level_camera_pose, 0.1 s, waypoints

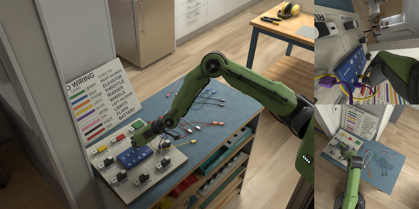R -138 994 881, -48 74 48, -72 -2 -69, 2, tips 15 35 125, 16 59 126, 7 45 63, -10 43 57. Base. Camera 1941, -3 66 75, 100 4 0
R466748470452574548428498431002t500500500i500500500m500500500r500500500 B500500500

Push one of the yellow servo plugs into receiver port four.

R466749470453573548428499431000t501510497i501491497r500499501
